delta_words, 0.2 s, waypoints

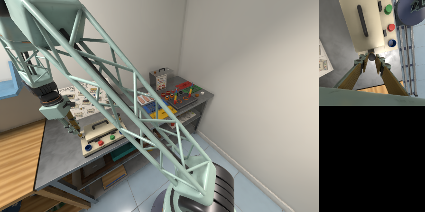R -571 590 452, 0 100 0, 22 0 -98, 29. Base. Camera 743, 0 64 76, 100 0 0

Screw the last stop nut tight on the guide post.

R away 1 cw 20 close 6 B500500500
